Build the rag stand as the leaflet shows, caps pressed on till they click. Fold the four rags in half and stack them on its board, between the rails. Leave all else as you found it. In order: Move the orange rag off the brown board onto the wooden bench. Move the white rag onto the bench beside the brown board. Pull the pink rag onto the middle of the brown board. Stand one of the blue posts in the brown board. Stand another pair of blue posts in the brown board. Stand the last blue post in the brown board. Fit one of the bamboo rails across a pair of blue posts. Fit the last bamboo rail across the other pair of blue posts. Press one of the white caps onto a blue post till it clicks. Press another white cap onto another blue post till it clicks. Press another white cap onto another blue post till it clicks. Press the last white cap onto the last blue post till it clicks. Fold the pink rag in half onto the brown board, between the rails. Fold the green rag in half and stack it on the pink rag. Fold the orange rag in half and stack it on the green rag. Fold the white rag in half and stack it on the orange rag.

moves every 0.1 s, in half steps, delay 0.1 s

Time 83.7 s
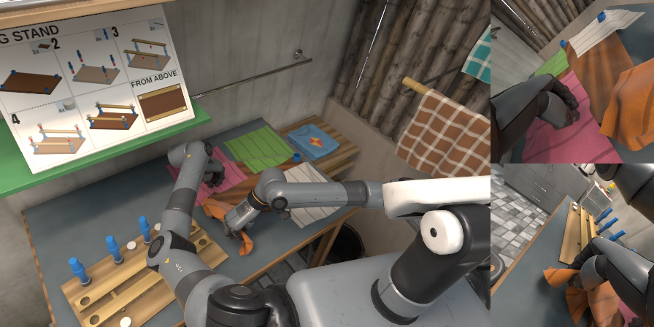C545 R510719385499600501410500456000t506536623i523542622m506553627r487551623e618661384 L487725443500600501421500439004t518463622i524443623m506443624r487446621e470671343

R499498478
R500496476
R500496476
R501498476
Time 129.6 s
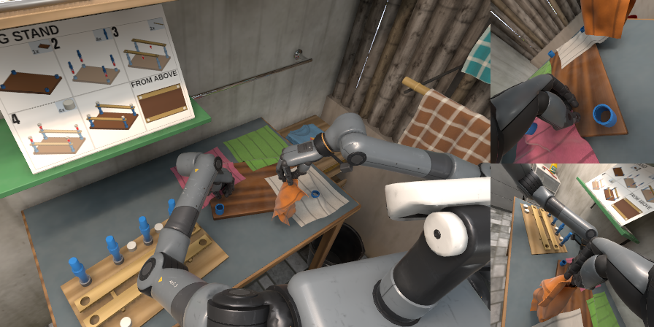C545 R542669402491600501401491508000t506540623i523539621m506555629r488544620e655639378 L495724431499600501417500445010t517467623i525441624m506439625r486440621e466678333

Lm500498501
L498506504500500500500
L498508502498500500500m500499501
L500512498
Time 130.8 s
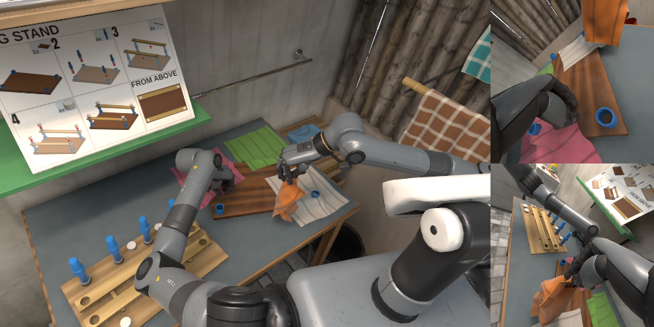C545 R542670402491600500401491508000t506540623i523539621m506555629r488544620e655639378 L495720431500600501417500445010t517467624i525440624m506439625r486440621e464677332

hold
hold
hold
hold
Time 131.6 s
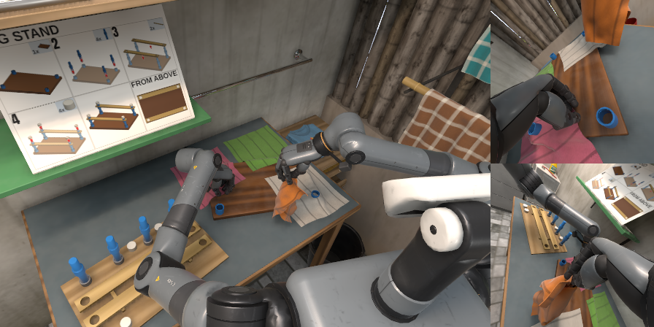C545 R542670402491600500401491508000t506540623i523539621m506555629r488544620e655639378 L495720431500600501417500445011t517467624i525440624m506440624r486440621e464677332

hold
hold
hold
hold
hold
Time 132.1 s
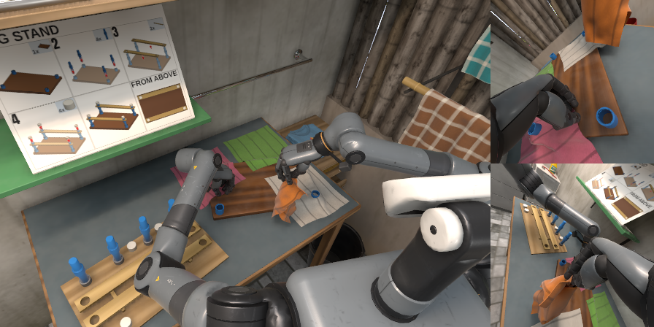C545 R542670402491600500401491508000t506540623i523539621m506555629r488544620e655639378 L495720431500600501417500445011t517467624i525440624m506440624r486440621e464677332

hold
hold
R498512496500500498500
R499526492498500496500
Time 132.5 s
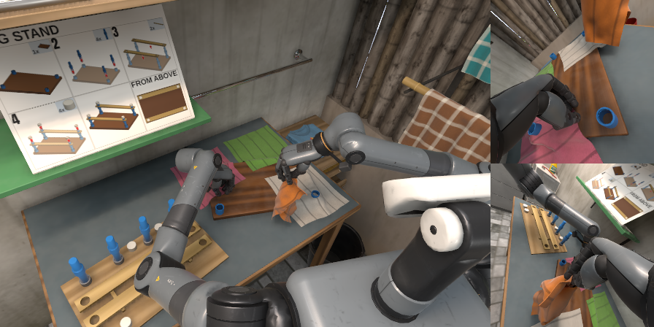C545 R542670402491600500401491508000t506540623i523539621m506555629r488544620e655639378 L495720431500600501417500445011t517467624i525440624m506440624r486440621e464677332

R499540488499500492500
R497552484500500492500
R491556479500500492500
R487554477500498494500
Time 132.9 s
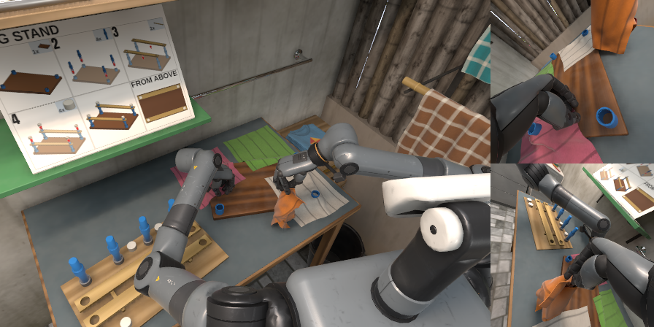C545 R542680399497600500400497508000t506540623i523539621m506555629r488544620e654642378 L495720431500600501417500445011t517467624i525440624m506440624r486440621e464677332

R483550477500498496500
R479550477500498496500
R473548476500496498500
R471546476
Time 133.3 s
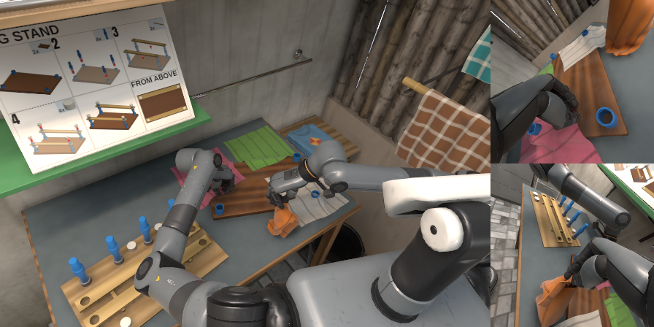C545 R538691394500600500400500506000t506540623i523539621m506555629r488544620e651647379 L495720431500600501417500445011t517467624i525440624m506440624r486440621e464677332

R471546476500498500500
R473544476500498500500
R472544474500496500500
R472546474
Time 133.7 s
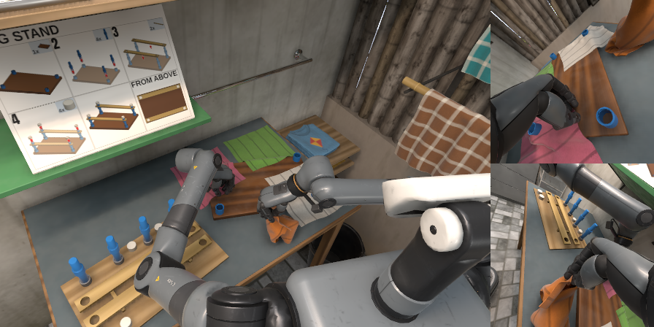C545 R532701389501600499400501504000t506540623i523539621m506555629r488544620e645654380 L495720431500600501417500445011t517467624i525440624m506440624r486440621e464677332

R471546476500498500500
R472546474500496502500
R472544474
R472544474502498500500
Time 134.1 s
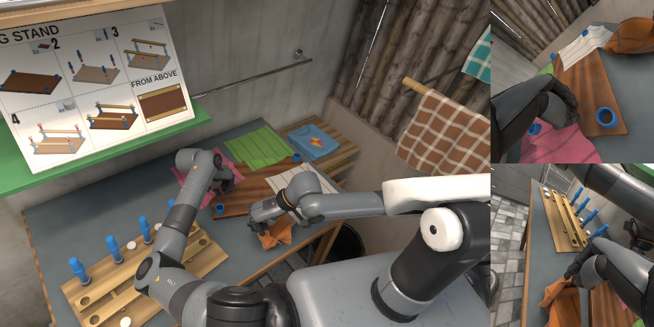C545 R525711384500600499400500501000t506540623i523539621m506555629r488544620e639661379 L495720431500600501417500445011t517467624i525440624m506440624r486440621e464677332

R471544476502498500500
R473546476500496500500
R475542480
R479536483
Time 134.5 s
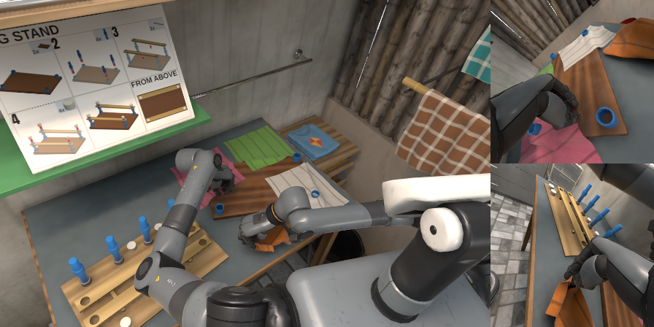C545 R519721378501600500400501499000t506540623i523539621m506555629r488544620e633667378 L495720431500600501417500445011t517467624i525440624m506440624r486440621e464677332

R485528487
R491518491
R494508496
R498504498
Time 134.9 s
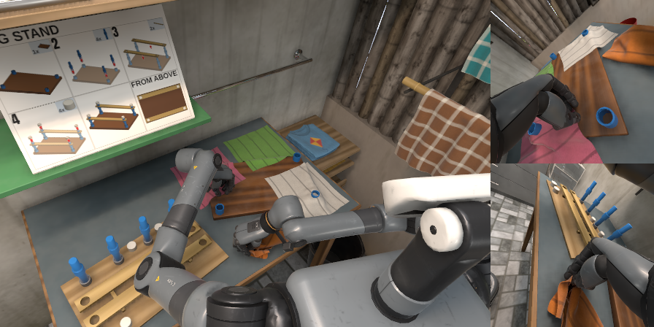C545 R516726376500600500400500499000t506540623i523539621m506555629r488544620e629671377 L495720431500600501417500445011t517467624i525440624m506440624r486440621e464677332

hold
hold
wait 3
R502498496
R502496492
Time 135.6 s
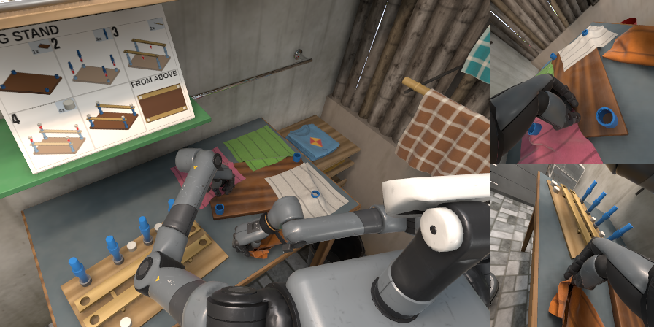C545 R516726376500600500400500499000t506540623i523539621m506555629r488544620e629672377 L495720431500600501417500445011t517467624i525440624m506440624r486440621e464677332

hold
hold
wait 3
Rt513526489i500496498m500487492r500503500
Rt511506498i501515505m500502497r499514502
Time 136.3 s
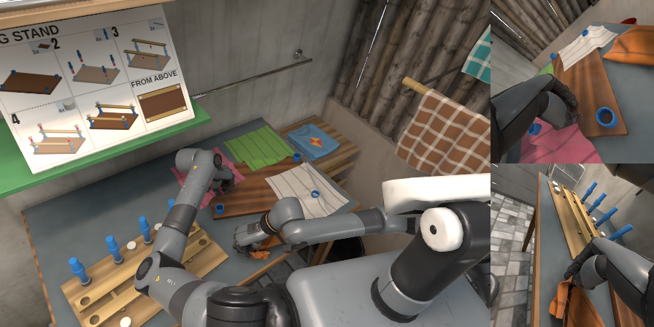C545 R516726375500600500400500499000t506540623i523539621m506555629r488544620e630672376 L495720431500600501417500445011t517467624i525440624m506440624r486440621e464677332

Rt510481502i503533505m500517497r497530503
Rt506474502i503536504m500522497r497533502
Rt507471501i503527500m500519499r498521499
Rt503486499i501514499m500511499
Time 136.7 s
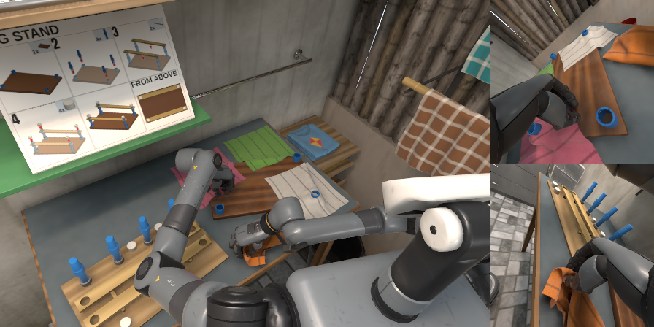C545 R516726375500600500400500499025t514527624i525567626m506570626r485571622e630672376 L495720431500600501417500445011t517467624i525440624m506440624r486440621e464677332

Ri501505499m500504499r500503499
hold
Rt500501500
hold
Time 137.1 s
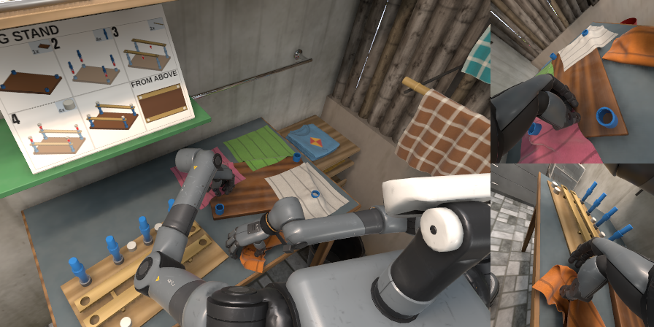C545 R516726375500600500400500499050t517514623i527580624m506580624r484580621e630672376 L495720431500600501417500445011t517467624i525440624m506440624r486440621e464677332

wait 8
R502486502500502500500t499494500i501506500m500505500r500505500
R504468504500506500500t499488500i501511500m500511500r499511500
R505450508500510500500t500484500i501515500m500515500r499514500
R509442515500512500500t501486500i502516500m500517500r498517500e513478511
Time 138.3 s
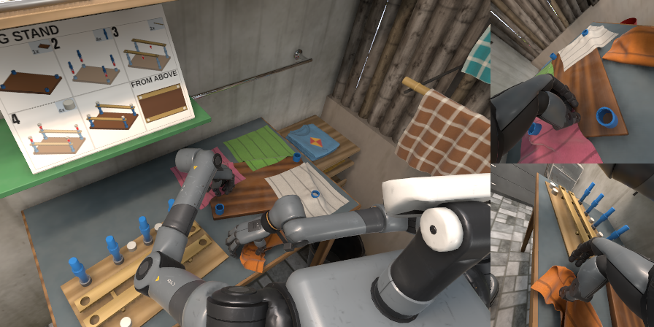C545 R517721376500600500400500502066t516506624i527588625m506588624r484588621e631670377 L495720431500600501417500445011t517467624i525440624m506440624r486440621e464677332

R519442523500514500500t500484498i501512500m500515500r499514500e521472511
R530450532500516500500t500489498m500511500
R538460538500516500500i500505499r500505500
R541468543500516500500r500503500
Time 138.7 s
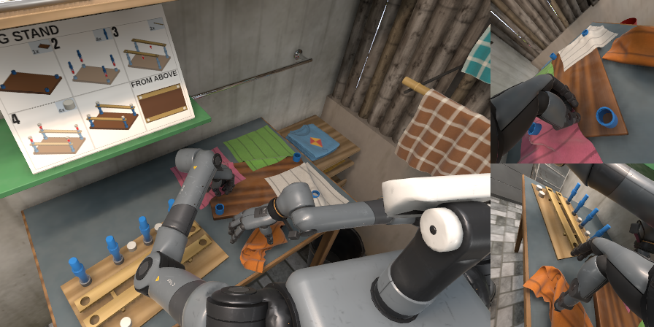C545 R521711380500600500401500511096t517489622i529603625m506605625r482604621e635666379 L495720431500600501417500445011t517467624i525440624m506440624r486440621e464677332

R541472545500514500500
R543474545500514500500
R543474545500516500500
R543474545500516500500
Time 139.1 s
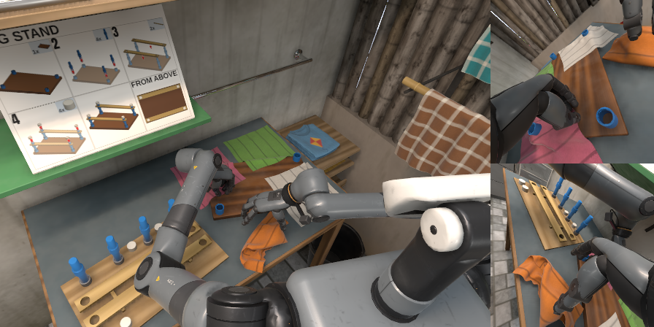C545 R530704390499600500403499523096t517487622i529605624m506607625r482607621e643661377 L495720431500600501417500445011t517467624i525440624m506440624r486440621e464677332

R545472545500516500500
R543472545500514498500
R540476541500514498500
R534480536500512500500
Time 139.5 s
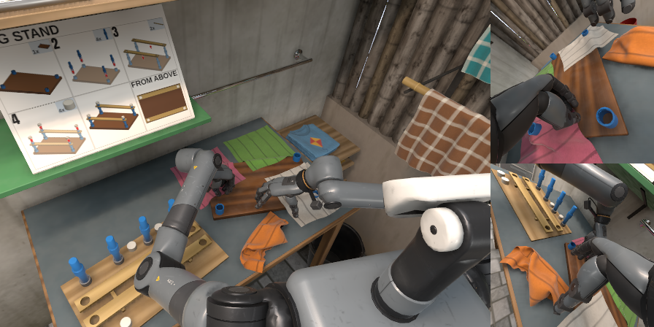C545 R539698400500600500406500534096t517487622i529605624m506607625r482607621e651656376 L495720431500600501417500445011t517467624i525440624m506440624r486440621e464677332

R524484526500508500500
R517488517500506500500
R509494509
hold
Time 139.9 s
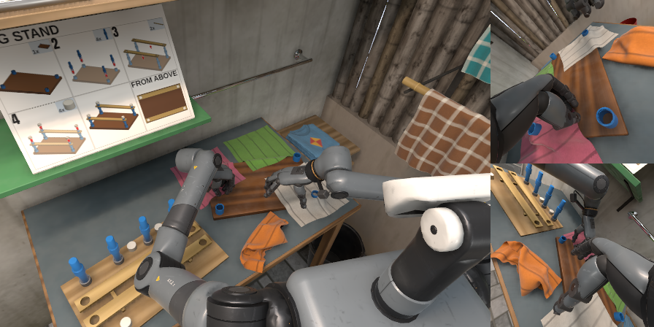C545 R545694406499600500409500541096t517487622i529605624m506607625r482607621e655653374 L495720431500600501417500445011t517467624i525440624m506440624r486440621e464677332

hold
hold
hold
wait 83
R509502509500504500500 L508492499500496500500
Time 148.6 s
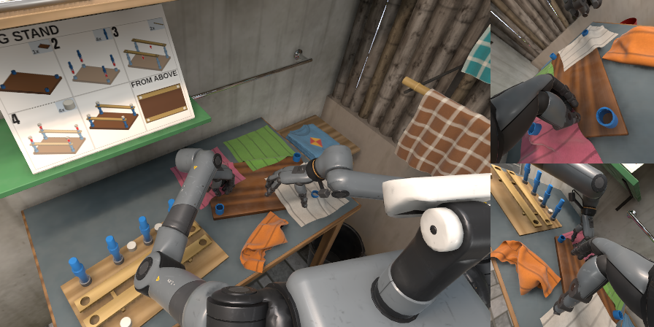C545 R545694406500600500409500541096t517487622i529605624m506607625r482607621e655653374 L495720431500600501417500445011t517467624i525440624m506440624r486440621e464677332

R521504519500506500500 L518486497498494498500
R536506530500508500500 L530478496498490500500
R546508537500510500500 L540474497500488500500
R548508539500512500500e527482484 L544474495500488500500
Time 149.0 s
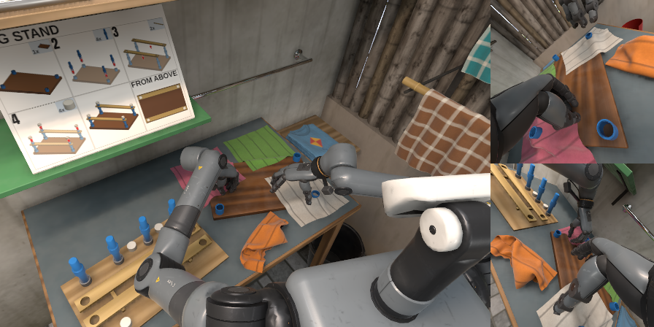C545 R551695411500600500411500545096t517487622i529605624m506607625r482607621e657652372 L500717431500600500420500440011t517467624i525440624m506440624r486440621e464677332

R550508539500512498500 L546478495500486500500
R548508541500512498500 L546484497500486500500
R548510541500512500500 L548488499500486500500
R548508541502510500500 L550492501500486500500
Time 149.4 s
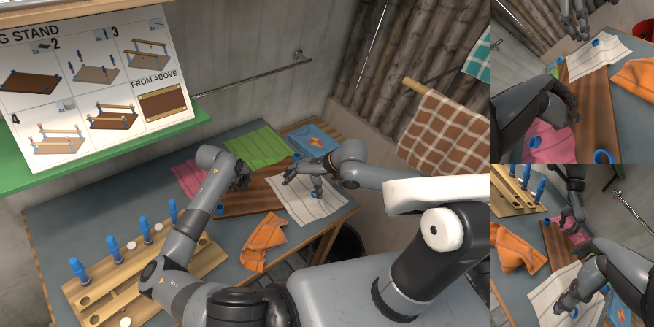C545 R563698421500600500416500554096t517487622i529605624m506607625r482607621e664648368 L511712430500600500428500431011t517467624i525440624m506440624r486440621e467680332

R550510541502510500500 L552496501500484500500
R550510539500512500500 L552498499500484500500
R550508539500512500500 L550500499500486500500
R548510541500512500500 L552500499500486498500
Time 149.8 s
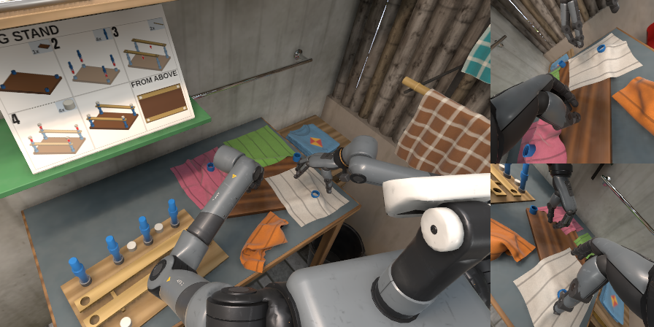C545 R572699429500600500420500560096t517487622i529605624m506607625r482607621e666647366 L521711430500600500435500424011t517467624i525440624m506440624r486440621e471682333

R546512539500512500500 L552500501500486500500
R546518539500514500500 L552500501500486500500
R546524537500516500500 L550500501500486500500
R542532535500516498500 L550502499500486500500
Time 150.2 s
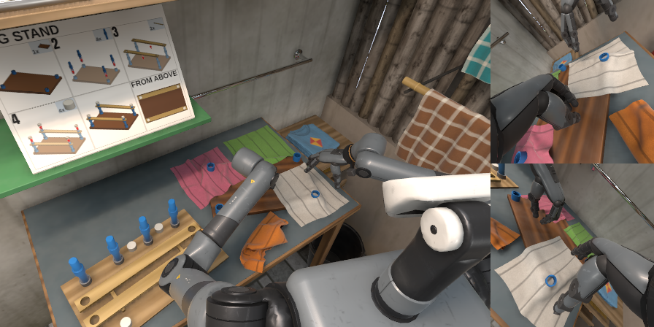C545 R582703438500600500426500568096t517487622i529605624m506607625r482607621e668646364 L533711431500600499444500417011t517467624i525440624m506440624r486440621e477684334

R538536532502516498500 L550502501500486500500
R534542530502518500500 L550508501500486500500
R532548526500518500500 L548516503502486500500
R529552524500514500500 L542526505502488500500
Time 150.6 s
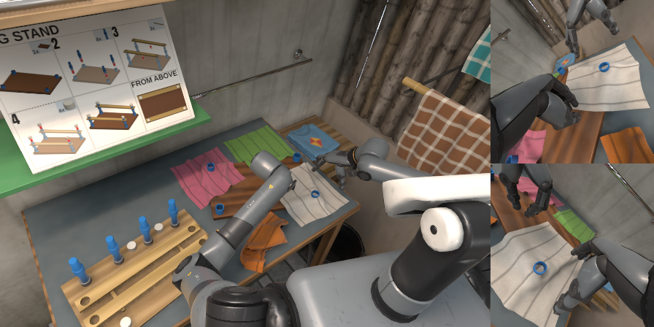C545 R591711445500600500436500577096t517487622i529605624m506607625r482607621e668649363 L544713431500600499453500412011t517467624i525440624m506440624r486440621e484686337

R521556519500512500500 L534532504500492500500
R513552511 L526534506500496500500
R504546504502502500500e492518500 L520534505500496500500
R502536500 L512526505e506500502
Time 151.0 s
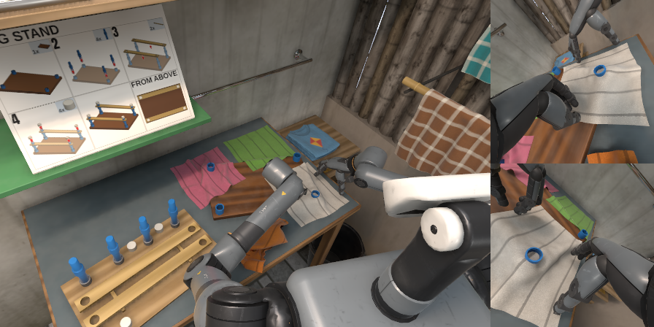C545 R595723448500600500441500581096t517487622i529605624m506607625r482607621e666655362 L551720432500600499458499409011t517467624i525440624m506440624r486440621e490687337

R500526498 L508518500e496496504
L502508500e494496504
R498502500
L500500500
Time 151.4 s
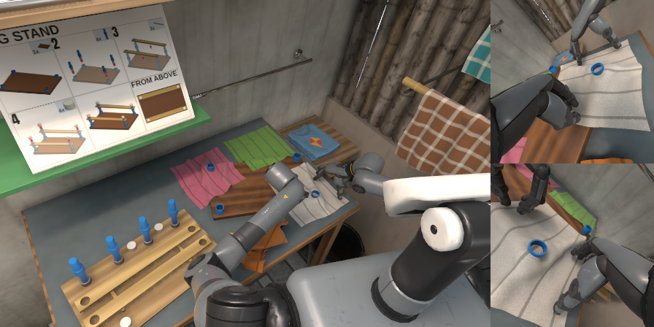C545 R595728448500600500441500581096t517487622i529605624m506607625r482607621e665657362 L552723433500600499459500409011t517467624i525440624m506440624r486440621e490687338

R500500500
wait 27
R500504500 L500504500
R500506500 L500506500
R500506500 L500508500
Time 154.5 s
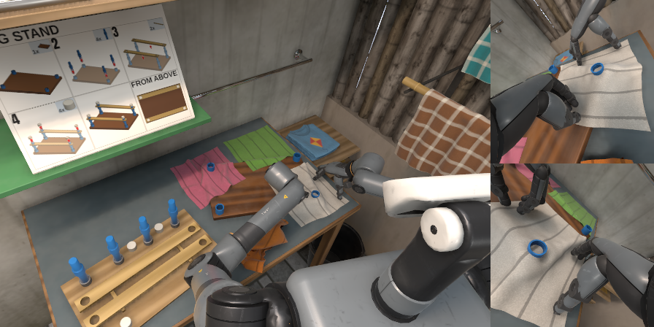C545 R595728448500600501441500581096t517487622i529605624m506607625r482607621e665658362 L552723433500600500459500409011t517467624i525440624m506440624r486440621e490687338

R500506500 L500506500
R500506498 L500508498
R500506500 Lt500499500
R500506500 L500508500
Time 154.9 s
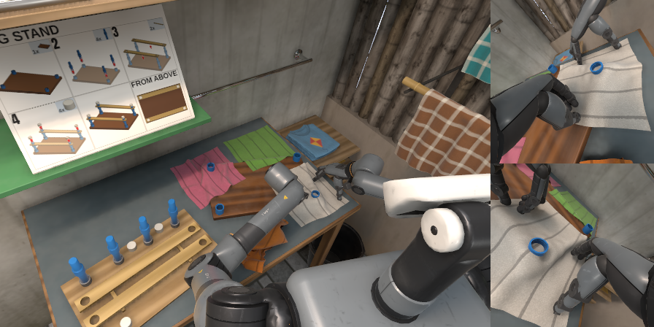C545 R595729448500600501441500581096t517487622i529605624m506607624r482607621e665658362 L552724433500600500459500409010t516467624i525440624m506440624r486440621e490687338

R500508500
R500508500
R500508500
Lt501500500
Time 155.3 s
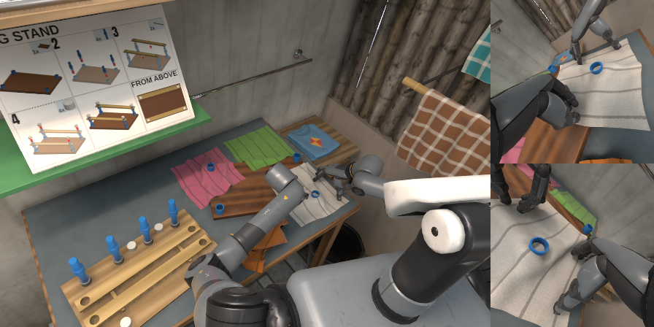C545 R595729448500600501441499581096t517487622i529605624m506607624r482607621e665659362 L552724433500600500459500409010t516466624i525440624m506440624r486440621e491687338

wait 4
Rm500499501
Rt500509503i500498501m500497501r500498500
R500508500t500512502i500495501m500494500r500495500 L504508500t502500500m500500501
Rm500495500r500495500 L508510502
Rt500505501i500495500m500494500r500495500 L510510503
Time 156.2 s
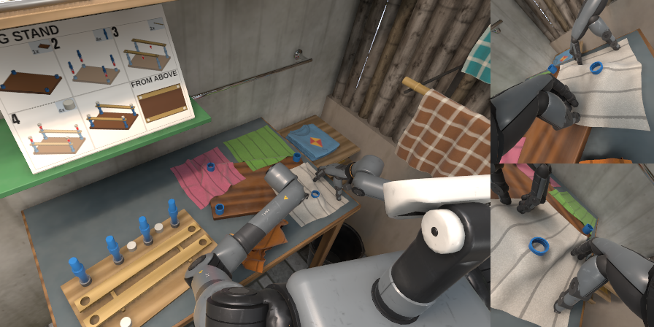C545 R595729448500600502442499581096t517490623i529602625m506606624r482604621e665659362 L552724433500600500459500409010t516467623i525440624m506440624r486440621e491687338

Rt500500501i500495500m500494501r500495500 L512508501
Ri500495500m500494501r500495500 L514508501t503498500
Ri500495500m500494500r500495500 L514508501t503497500m500498501
Ri500495500r500495500 L514508501
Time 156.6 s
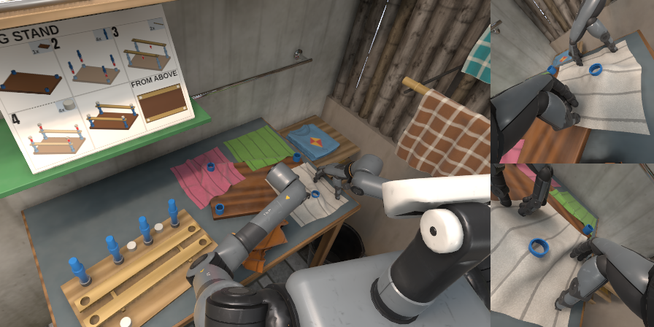C545 R594729449500600501441499581090t516493623i528596625m506602624r483598621e665659362 L554724433500600500459500409011t515469624i525440624m506441625r486440621e492687339

Ri500495500m500494500r500495500 L514508501t504496500
Ri500495500m500494501r500495500 L516508501t504495499m500498500
Ri500495500m500494501r500495500 L516508501t505495499
R504512498i500495500r500495500 L514508501t505495499m500498500
